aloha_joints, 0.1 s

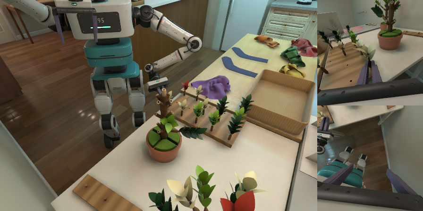R joints 129 20 -88 105 -45 104 -113, 285 -75 428, -9 -17 -98, 36 -92 12, 128. L joints 39 61 -113 130 -36 -98 123, 361 325 63, 84 32 -44, 36 -93 0, 11. Torso joints 372. Base. Camera 1103 203 694, -76 7 -65, 11 99 -2
[0.687, 1.067, -1.979, 2.265, -0.627, -1.708, 2.152, 0.08, 2.257, 0.352, -1.536, 1.838, -0.789, 1.822, -1.964, 1.00, 0.372, 0.000, 0.000, 0.000]

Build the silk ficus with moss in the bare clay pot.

[0.762, 1.122, -2.000, 2.326, -0.665, -1.666, 2.143, 0.00, 2.257, 0.352, -1.536, 1.837, -0.790, 1.823, -1.965, 1.00, 0.372, 0.000, 0.000, 0.000]
